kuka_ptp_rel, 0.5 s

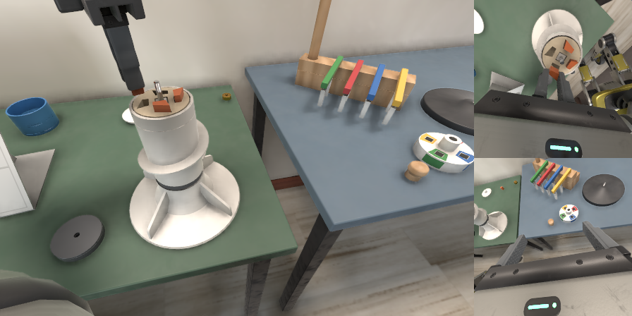R joints 49 63 1 116 -85 96 2, 420 -291 319, 59 49 -64, 64 -77 0, 110. L joints 135 65 -101 117 -60 107 21, 325 271 274, 0 1 -100, -57 -82 -1, 18. Torso joints 235. Base. Head 23 45. Camera 115 32 411, 65 28 -71, 40 -92 0

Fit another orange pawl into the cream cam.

L: PTP_REL {A1 -0.30, A2 0.20, A3 0.14, A4 0.80, A5 -0.06, A6 -0.36, A7 0.54}
L: GRIP(14.4)
